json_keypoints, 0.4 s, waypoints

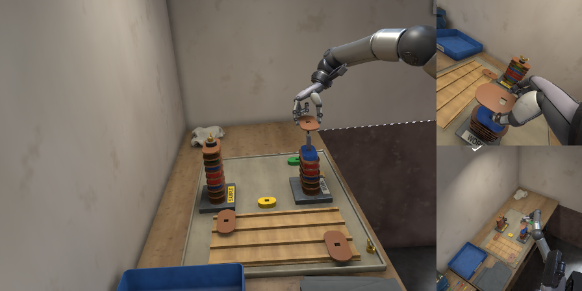R 409 -531 247, 11 40 -91, 97 -26 0, 32, tips 13 9 105, 13 69 106, 5 38 54, -8 36 48. Base. Camera 838 439 622, -15 -91 -38, -97 20 -11
{"arm": {"points": [396.1, -579.0, 356.2, 384.0, -524.8, 246.7, 434.3, -538.1, 246.9], "thumb": [12.8, 8.9, 104.8], "index": [12.8, 69.2, 105.7], "middle": [5.1, 37.8, 54.3], "ring": [-8.2, 35.7, 48.2]}, "base": [0.0, 0.0, 0.000]}

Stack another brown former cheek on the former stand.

{"arm": {"points": [396.1, -580.0, 334.6, 391.7, -526.5, 225.6, 427.8, -536.4, 225.7], "thumb": [13.4, 16.5, 104.5], "index": [13.4, 61.6, 105.4], "middle": [5.1, 37.8, 54.2], "ring": [-8.2, 34.8, 49.0]}, "base": [0.0, -0.3, 0.000]}
